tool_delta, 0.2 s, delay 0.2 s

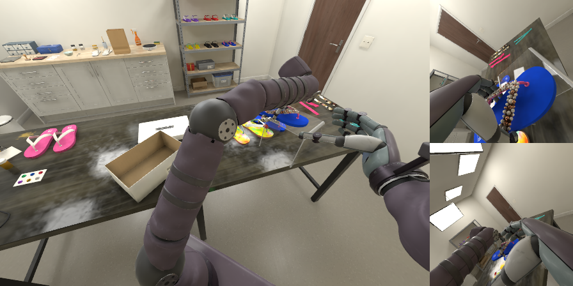R 251 227 303, -53 17 83, 83 -8 55, 114, tips 15 -24 137, 21 109 141, 4 109 141, -13 110 136, -28 111 118. L 297 412 636, -17 97 15, -65 0 -76, 72, tips 15 0 140, 21 -87 141, 4 -86 141, -13 -94 136, -27 -86 121. Camera 674, 0 69 72, 100 0 0

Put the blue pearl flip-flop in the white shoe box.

R500500500500500500500 L446572509494500474483t500487500i500511499m500507499r500503500l500502500
